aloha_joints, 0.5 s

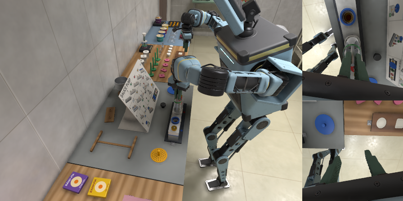R joints 106 98 -68 141 -75 102 49, 256 -399 283, 0 -1 -100, -8 -100 1, 54. L joints 127 19 -110 110 103 -72 -46, 400 41 201, -1 0 -100, 75 -66 -1, 9. Torso joints 469. Base. Camera 630 904 916, -7 -76 -64, -99 11 -3
[2.210, 0.326, -1.921, 1.912, 1.797, -1.248, -0.798, 0.08, 1.847, 1.714, -1.188, 2.457, -1.306, 1.780, 0.848, 0.49, 0.469, 0.000, 0.000, 0.000]

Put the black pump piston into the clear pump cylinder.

[2.210, 0.326, -1.921, 1.911, 1.797, -1.248, -0.798, 0.18, 1.847, 1.714, -1.188, 2.457, -1.306, 1.780, 0.848, 0.49, 0.469, 0.000, 0.000, 0.000]
